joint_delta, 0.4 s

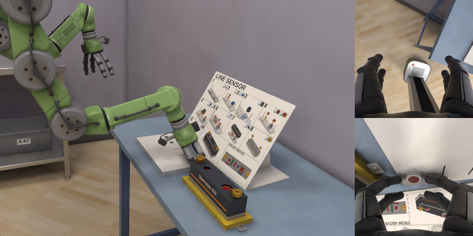R joints 5 2 12 90 148 93 71, 571 -252 22, 43 -10 -90, 23 97 0, 41, tips 19 -29 130, 18 28 130, -18 29 131, -18 -29 131. L joints 31 -34 78 80 124 157 -166, 406 337 191, 19 -10 -98, 28 -95 15, 126, tips 18 74 147, 18 -74 147, -18 -74 147, -18 74 147. Torso joints 829. Base. Camera -13 -1125 598, 46 80 -38, 88 -47 6

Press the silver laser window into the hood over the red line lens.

R500499499500500498501489t500505500i500494500m500493500r500507500 B500500500
